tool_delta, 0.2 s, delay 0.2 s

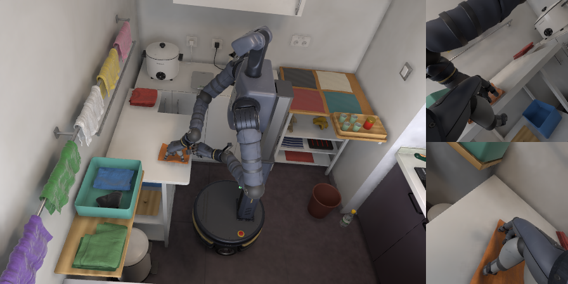R -97 1353 1119, -1 100 0, -100 -1 4, 60, tips 14 -4 125, 15 97 126, 6 43 74, -10 40 66, -22 39 59. L 25 1363 1190, -54 80 27, 71 60 -36, 29, tips 15 -15 124, 15 -74 125, 7 -44 74, -10 -40 66, -21 -39 60. Base. Camera 1370, 7 73 68, 100 -9 0

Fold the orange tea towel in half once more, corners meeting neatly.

R499500503500500500501t498501500i501502498m500500500r500499500l500500500 L484529476523500500502t500500500i500496500m500500499r500500500l500500500 B500500500
